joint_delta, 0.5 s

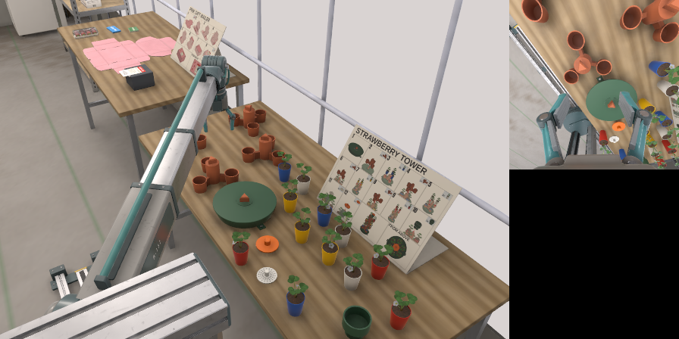R joints 41 98 185 244 0 -98 -16, 718 -573 941, 0 0 -100, -41 -91 0, 78. Torso joints 553. Base. Camera -490 -14 1729, 70 -40 -59, -51 -86 -2

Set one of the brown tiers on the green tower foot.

R484470500499500529756500
